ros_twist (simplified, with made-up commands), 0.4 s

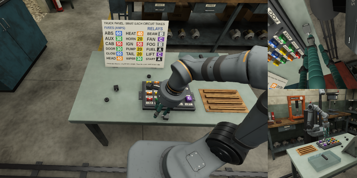R 298 53 73, 1 11 -99, -94 -34 -5, 45. Base. Head 2 54. Camera 13 171 647, 59 2 -81, 3 -100 0

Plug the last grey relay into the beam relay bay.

twist: {linear: {x: -0.003, y: -0.068, z: -0.001}, angular: {x: 0.19, y: 0.23, z: -1.72}}
gripper: {position: 0.045}
cmd_vel: {linear: {x: 0.000, y: 0.000}, angular: {z: 0.000}}
head: {pan: 0.00, tilt: 0.00}
